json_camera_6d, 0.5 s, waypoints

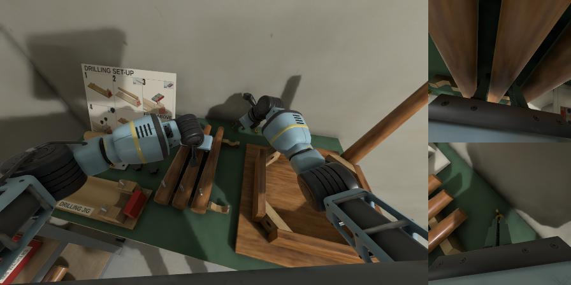R 113 -82 730, -42 24 87, 68 -55 48, 3. L -56 24 639, 8 29 95, -98 -17 13, 37. Base. Camera 519, 0 -66 -75
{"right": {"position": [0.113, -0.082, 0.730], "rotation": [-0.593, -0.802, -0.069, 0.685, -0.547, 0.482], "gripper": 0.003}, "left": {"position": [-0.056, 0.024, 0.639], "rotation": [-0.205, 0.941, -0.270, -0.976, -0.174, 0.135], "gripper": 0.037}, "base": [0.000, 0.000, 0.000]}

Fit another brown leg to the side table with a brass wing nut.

{"right": {"position": [0.114, -0.088, 0.723], "rotation": [-0.594, -0.802, -0.063, 0.687, -0.547, 0.479], "gripper": 0.000}, "left": {"position": [-0.060, -0.005, 0.571], "rotation": [-0.206, 0.941, -0.268, -0.975, -0.174, 0.138], "gripper": 0.032}, "base": [0.000, 0.000, 0.000]}
